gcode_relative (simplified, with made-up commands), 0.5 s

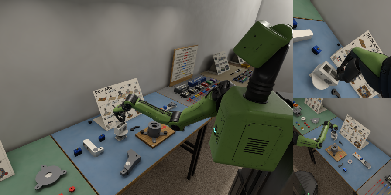R 602 -415 139, -9 -24 -97, 93 -38 1, 11, tips 16 28 125, 16 63 126, 7 44 66, -10 42 59. Base. Camera 312 532 826, 12 -88 -46, -98 -16 6

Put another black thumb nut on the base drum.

G91 G1 X-48.2 Y-66.3 Z22.4 A4.5 B-3.4 C-25.7 S0.0
